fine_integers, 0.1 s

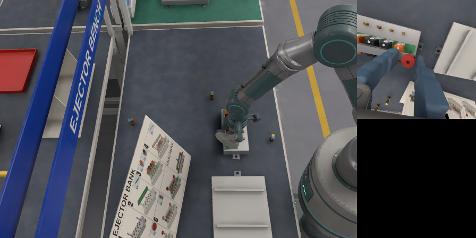R 447 -76 109, 1 0 -100, -10 99 0, 42. Base. Camera 469 581 1227, 15 -54 -83, -98 -18 -6
44720,-7586,10916,-1600,31310,56,4154,0,0,0

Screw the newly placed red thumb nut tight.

43847,-7921,10904,-9525,29890,89,4153,-1,9,1
